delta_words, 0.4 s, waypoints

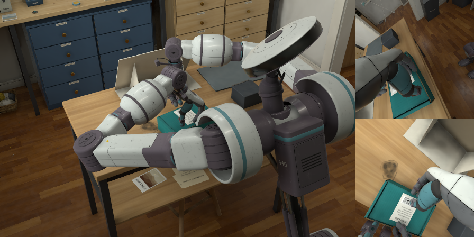R -26 1133 1560, 34 74 -59, -37 68 64, 15, tips 21 40 153, 30 76 155, 6 76 154. L 25 1143 1423, -20 97 -11, -83 -23 -50, 54, tips 21 -21 153, 30 -96 155, 6 -96 155. Base. Camera 2101, -2 62 78, 100 2 0

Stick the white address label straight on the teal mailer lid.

R left 6 down 45 away 12 tipaway 0 close 1t500500500i500501500m499501500 L left 1 down 4 near 1 tipnear 1 open 1t500500500i500499500m500499501 B500500500
